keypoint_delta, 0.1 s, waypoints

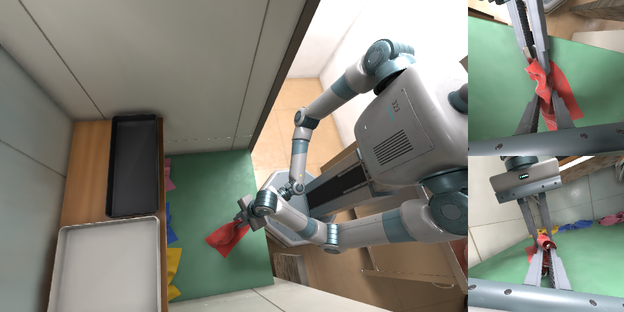R 192 1022 169, -86 0 -51, -47 37 80, 13. L 138 1008 136, -23 97 -12, 48 0 -88, 25. Base. Camera 1850, 11 91 40, 99 -12 0

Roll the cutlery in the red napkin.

R500500501497502503502498495 L500501502500499497500499497 B500500500
